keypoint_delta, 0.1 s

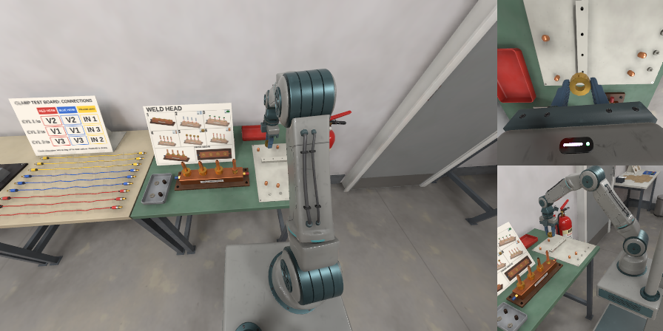R 100 550 616, 0 100 0, 14 0 -99, 38. Base. Head -2 50. Camera 678, 0 76 65, 100 0 0

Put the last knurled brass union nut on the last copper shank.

R460481468497501458502500538 E501500
